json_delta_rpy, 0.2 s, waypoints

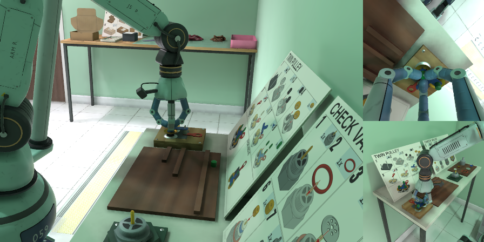R 335 205 46, 1 1 -100, -34 94 0, 8, tips 0 -13 132, 10 5 131, -11 6 132. Base. Camera 598 -665 397, -24 91 -34, 96 27 3

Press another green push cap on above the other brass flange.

{"arm": {"position": {"x": 0.6, "y": 0.9, "z": -1.9}, "rotation": {"roll": 0.0, "pitch": 0.1, "yaw": 0.1}, "grip": 0.08, "thumb": {"thumb_x": 0.0, "thumb_y": -3.2, "thumb_z": 0.0}, "index": {"index_x": 2.0, "index_y": 1.4, "index_z": 0.1}, "middle": {"middle_x": -2.0, "middle_y": 1.4, "middle_z": 0.1}}, "base": {"forward": -0.1, "left": -0.1, "turn_left": 0.0}}
